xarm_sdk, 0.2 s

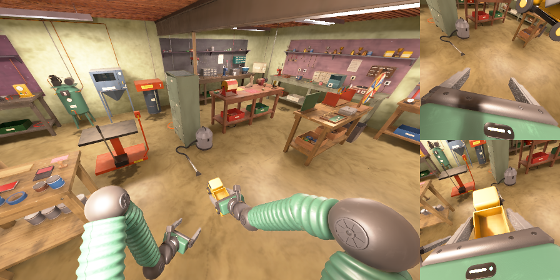R 551 -45 1216, 75 34 -57, 42 -91 1, 88. L 463 115 1065, 75 -34 -57, -41 -91 1, 105. Base. Head 0 35. Camera 117 11 1861, 82 0 -57, 0 -100 1
right.set_servo_cartesian([550.9, -44.7, 1215.6, 179.4, -55.0, 25.3])
right.set_gripper_position(679)
left.set_servo_cartesian([463.0, 115.2, 1065.4, 179.2, -55.1, -23.8])
left.set_gripper_position(815)
base.move(0.0, 0.0, 0.0)
head.move(0.0, 34.9)

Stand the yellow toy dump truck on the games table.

right.set_servo_cartesian([553.2, -48.6, 1214.7, 179.8, -55.1, 24.9])
right.set_gripper_position(618)
left.set_servo_cartesian([465.2, 112.0, 1064.9, 179.5, -54.9, -23.9])
base.move(43.4, -29.3, -2.3)
